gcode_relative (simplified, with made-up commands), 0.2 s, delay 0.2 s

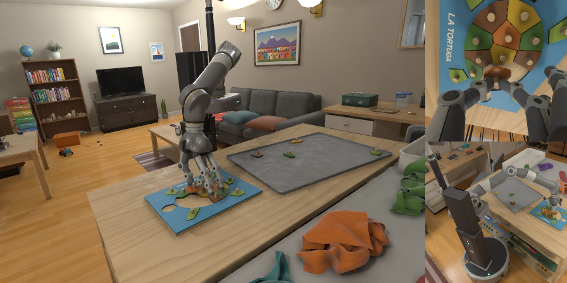R 463 -631 78, 1 -17 -99, 100 4 0, 6, tips 0 -16 176, 30 94 176, 0 14 178, -30 98 175. Base. Camera 1021 -1159 476, -62 72 -32, 77 63 -8

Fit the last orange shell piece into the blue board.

G91 G1 X-0.1 Y0.1 Z0.5 A0.1 B-0.3 C-0.1 S0.0
